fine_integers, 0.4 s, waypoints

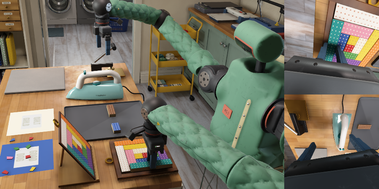R 528 -568 1135, 0 0 -100, 0 100 0, 110. L 608 90 943, 0 0 -100, -25 -97 0, 28. Camera 1068 863 1669, -42 -78 -46, -89 46 3
52767,-56766,113494,-11,-31398,-28,11000,60768,8989,94283,31146,-3909,70,2840

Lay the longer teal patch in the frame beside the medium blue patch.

52754,-56789,113481,-13,-31409,-16,11000,60946,8892,93683,31161,-3820,89,3840
